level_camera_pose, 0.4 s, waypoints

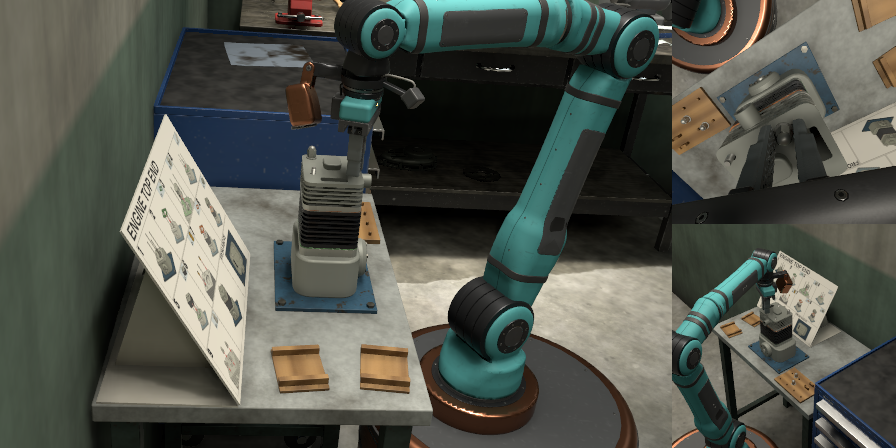R 75 496 1195, 0 100 0, -22 0 -97, 19. Camera 728, 4 45 89, 100 -9 0
R519624549500600500478500403019

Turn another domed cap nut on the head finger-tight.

R519624549501600500570499429019
